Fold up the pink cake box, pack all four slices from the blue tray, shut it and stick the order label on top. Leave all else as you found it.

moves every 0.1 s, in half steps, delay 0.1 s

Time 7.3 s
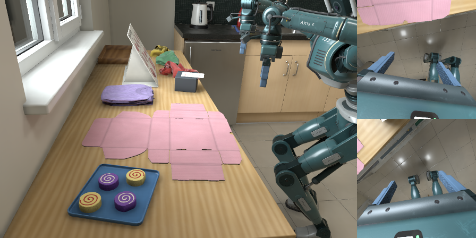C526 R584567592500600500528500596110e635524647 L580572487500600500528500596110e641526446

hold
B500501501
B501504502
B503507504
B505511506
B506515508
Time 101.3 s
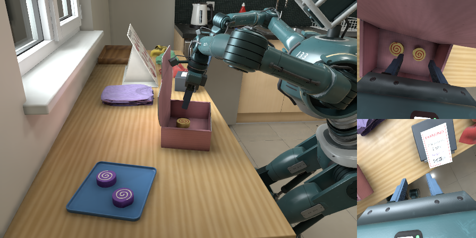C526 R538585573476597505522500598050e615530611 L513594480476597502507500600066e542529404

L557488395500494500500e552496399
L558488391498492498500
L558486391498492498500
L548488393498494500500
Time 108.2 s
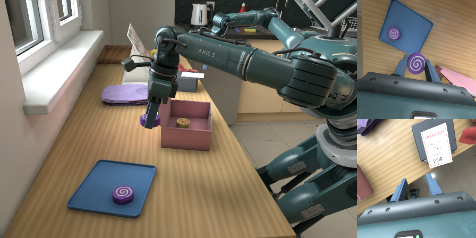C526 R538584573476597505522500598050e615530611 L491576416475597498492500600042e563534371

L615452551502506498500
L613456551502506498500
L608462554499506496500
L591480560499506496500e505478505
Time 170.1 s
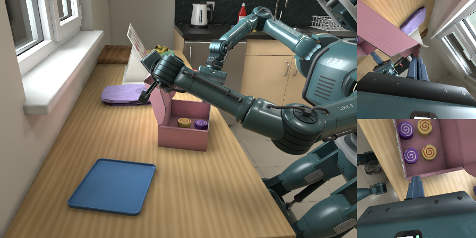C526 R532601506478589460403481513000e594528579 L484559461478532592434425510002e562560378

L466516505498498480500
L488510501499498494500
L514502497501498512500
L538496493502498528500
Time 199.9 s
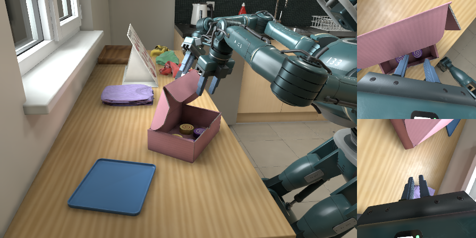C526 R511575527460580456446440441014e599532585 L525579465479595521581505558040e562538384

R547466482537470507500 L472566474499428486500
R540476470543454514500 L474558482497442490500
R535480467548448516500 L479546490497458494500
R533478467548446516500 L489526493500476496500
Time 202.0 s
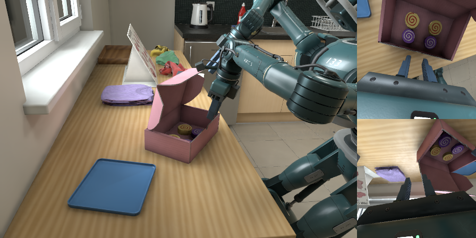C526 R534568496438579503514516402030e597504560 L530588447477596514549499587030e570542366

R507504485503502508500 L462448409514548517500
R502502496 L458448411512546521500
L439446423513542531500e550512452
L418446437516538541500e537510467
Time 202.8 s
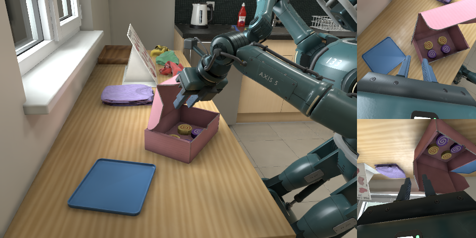C526 R535569494435576506512518402030e596503557 L502568422458577548586516549030e582549352

L480508524
L495504510
hold
hold
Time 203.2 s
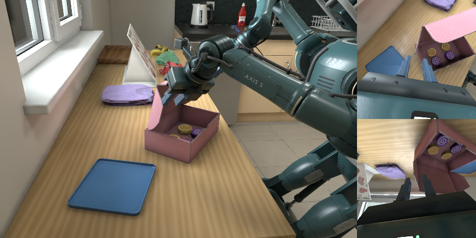C526 R535569494435576506512518402030e596503557 L498569426457576549586518548030e579549354

R488512503500500498494 L493512509500500498494
R474524504498500496500 L483524516500500496500
R466532505497500494500 L478532522497502494500
R464534505497500494500 L476532524495502494500
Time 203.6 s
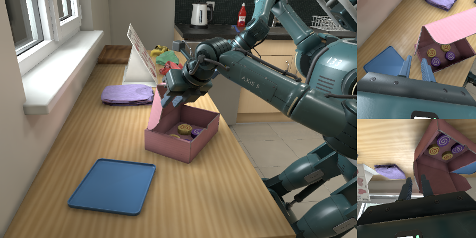C526 R532572494436577505513517402024e593506557 L496573428459577549586516548024e576550358

R466532507497498494500 L478530524497500494500
R472528506497498494500 L482526520498500496500
R484514503 L491516511498500498500
L498506504
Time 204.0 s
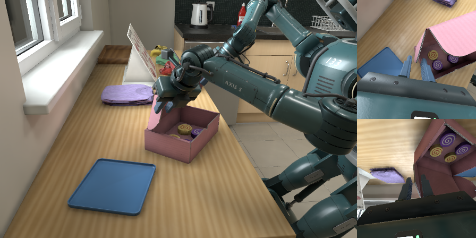C526 R525578495440580503514515402024e590509558 L492578432462579547587514547024e572551362

hold
R500500500
R500500500500500500476 L500500500500500500476
R500500500
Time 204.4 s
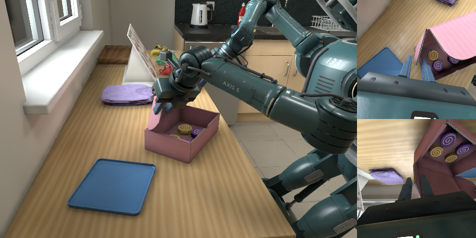C526 R525578495440580503514515402024e589510558 L492579433462580547587514547023e572551363

hold
hold
hold
hold
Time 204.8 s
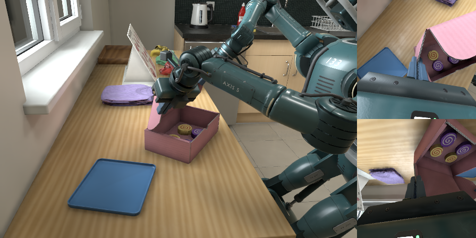C526 R525578495440580503514514402003e589510558 L492579433462580547587514547002e572551363

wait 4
R498500500500502500500 L500500500500498500500
R494500505498506498500 L506498505502486496500e506488495
R491498507494512499500 L513498513503474494500
R487498511492516497500 L520498518503464492500
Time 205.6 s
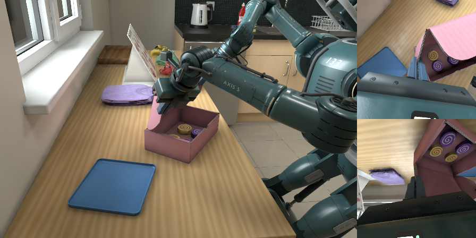C526 R524578496440580503511512401002e589510558 L493579433460580545584512553002e572549362

R483498512492518497500 L524496522503456490500
R481498514492520497500 L526498526503450490500
R481498512492524499500 L529498530505446490500
R481500510492524501500e495496484 L529500534507444491500
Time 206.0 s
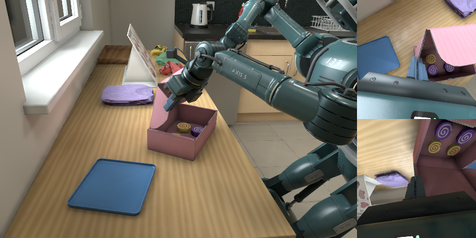C526 R520578498443582506497505400002e588511557 L498578438451582531560507579002e571545364

R483500510492524503500 L531502533507442493500
R483500510494524503500 L529504536508442495500
R483500510494522503500 L525504536508444495500e474476550
R485500509494516501500 L523504530508454495500e478480546
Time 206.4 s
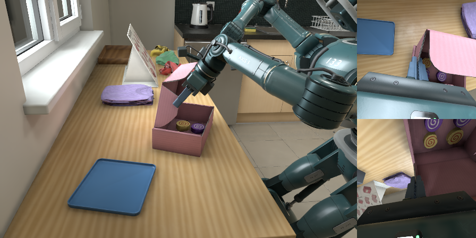C526 R516578500444582512478500402002e586511554 L504578446443581511521501598002e566541373

R487500511 L520504524506466495500e483486538
R491500513498498500500 L516504517504478496500
R493500513500492500500 L511504513502486496500
R495500508 L507504507
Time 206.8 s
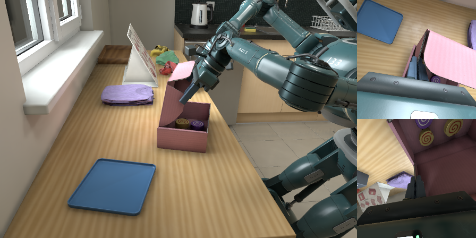C526 R514578502444582512475497403002e586512555 L507578450442581501499498600002e564538379

hold
hold
hold
R503502506504486500500 L501504492500516498500
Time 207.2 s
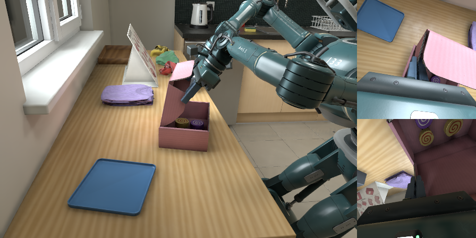C526 R514578503444582511478497403002e586512557 L508578451442581499496498600002e563538380

R503502514506468501500 L501504484496532500500
R504502522508454501500 L500504478494546501500
R502502526510448501500 L498502476492554501500
R498502526512446501500 L494502476490556503500
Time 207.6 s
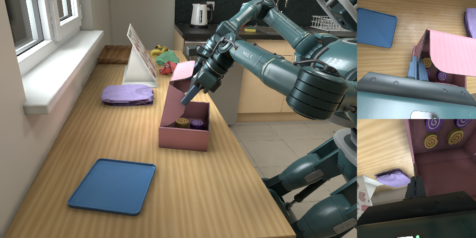C526 R514578507442581499505502400002e590515564 L508578448442581511523503597002e566540373

R496502524512446501500 L492502477490554503500e526512458
R496502522512454501500 L490500481492546503500e521504470
R496502518510464501500 L493500487492536503500e514508479
R497502510506480499500 L495500492496520502500e507506489
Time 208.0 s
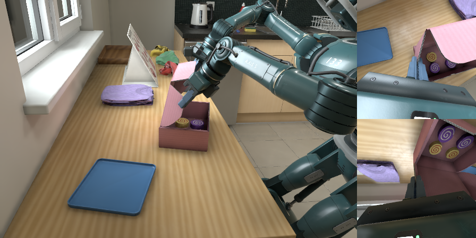C526 R514578511444581483542510410002e594521575 L506578443448581526557511581002e572543364

R498502504
R498502502502500500500 L498500498500502500500
hold
L500500500
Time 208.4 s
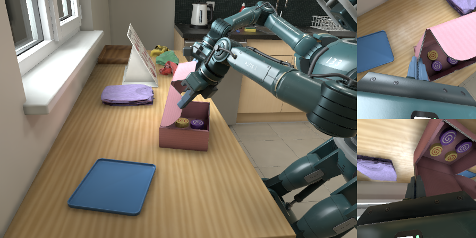C526 R513578512445581480547511413002e595522577 L506578442449581528563512577002e573543363

R500502502502502500528 L500500500502498500534
hold
hold
R500498498500500500500
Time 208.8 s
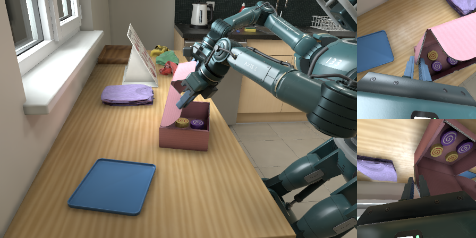C526 R513578512445581481547512412019e595522577 L506578442449581529562512578017e573543363

hold
hold
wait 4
R502496500 L502496500
R514478505 L513480493
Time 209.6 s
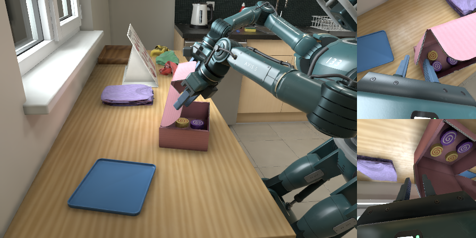C526 R513578512445581481547512412030e595522576 L506578442449581529562512578036e573543363

R527460510 L525462486
R535450511e533482515 L531452483
R533452511e533482513 L531454485498500498500
R521472506 L536478493499496494500
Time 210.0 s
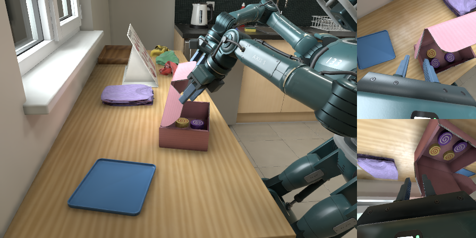C526 R518570514445581481547512412030e600520579 L510571440449581529562512578036e576541360

R506490501 L545504504501488488500
L567524512502478480500
L588532520504472474500
L577540533504468474500e482488526
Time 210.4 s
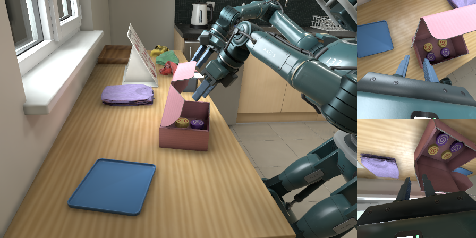C526 R521567515445581481547512412030e603518580 L524572441455586524553504585036e577539359

L548546548500466476500e464484549
L516554565496464480500e446490575
L494560575496464482500e440496596
L482566572495468486500
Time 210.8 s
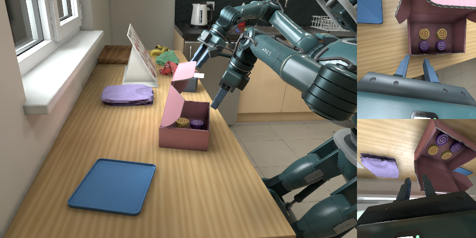C526 R521567515445581481547512412030e603518580 L532580450463592514532498595036e570537369

L477566562495472490500
L478558542497480492500
L482542524498488496500
L489522509
